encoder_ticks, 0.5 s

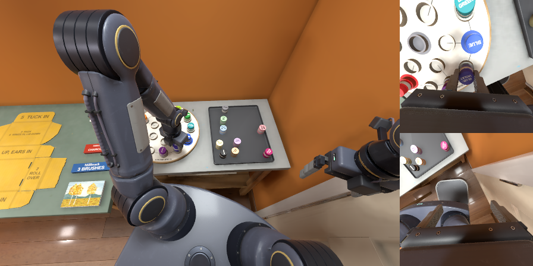R joints -19 -16 -2 120 -20 83 21, 261 -229 314, 0 0 -100, 0 -100 0, 110. L joints -18 27 -32 133 -17 20 -7, 316 253 63, 0 0 -100, -20 -98 0, 31. Torso joints 530. Base. Head 22 58. Camera 35 26 729, 49 20 -85, 38 -93 0
1826,1866,2028,3413,1825,2991,2292,110,1848,2360,1685,3562,1854,2275,1974,31,530,0,0,2048,2300,2709

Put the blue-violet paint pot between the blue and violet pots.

1826,1866,2028,3413,1825,2991,2292,110,1879,2397,1702,3561,1861,2234,1965,44,530,0,0,2048,2299,2709
